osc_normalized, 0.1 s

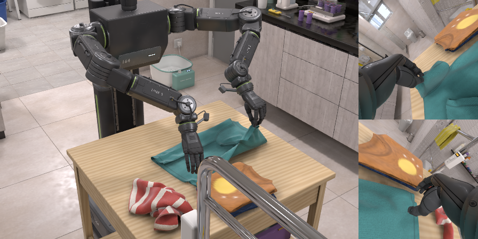R 646 -78 878, 5 -2 -100, 96 -29 5, 46, tips 12 10 104, 18 68 105, 3 68 105, -10 69 102, -23 70 92. L 601 208 928, 18 1 -98, -98 -4 -18, 0, tips 13 -36 104, 18 -46 106, 3 -43 104, -10 -39 102, -23 -41 91. Base. Camera 1663 -795 1776, -73 47 -50, 54 84 -1

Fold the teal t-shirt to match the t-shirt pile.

[0.000, 0.004, 0.003, -0.003, 0.002, 0.026, -0.14, 0.000, 0.000, 0.000, 0.000, 0.000, 0.000, 0.000, 0.000, 0.000, 0.000, 0.000, 0.000, 0.000, 0.000, 0.000, -0.033, -0.003, 0.005, 0.000, -0.019, 0.031, 0.99, 0.000, 0.000, 0.000, 0.000, 0.000, 0.000, 0.000, 0.000, 0.000, 0.000, 0.000, 0.000, 0.000, 0.000, 0.000, 0.000, 0.000, 0.000]
